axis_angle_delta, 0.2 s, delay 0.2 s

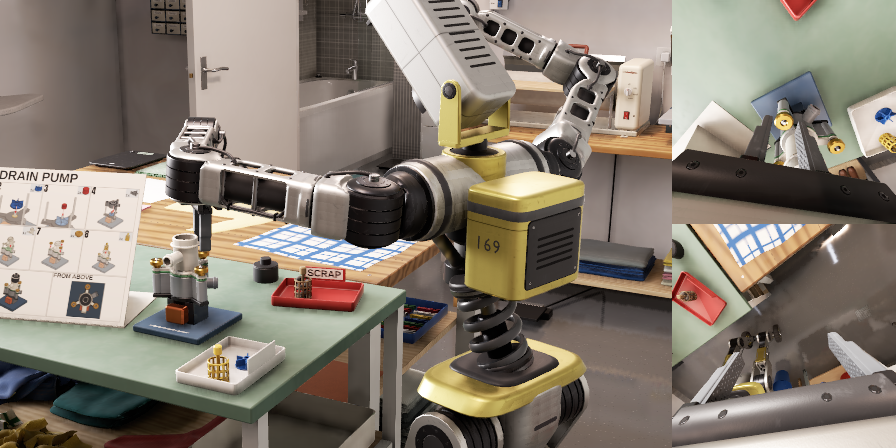R 370 -350 360, 0 0 -100, 0 -100 0, 110. L 541 187 152, -1 4 -100, -94 34 3, 31. Base. Camera -962 1222 704, 71 -65 -27, -68 -74 0

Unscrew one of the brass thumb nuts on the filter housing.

right position: 0.0 0.0 0.0
left position: 0.0 0.0 0.0; rotation: -0.02 0.05 -1.00 54.2
base: 0.0 0.0 0.0
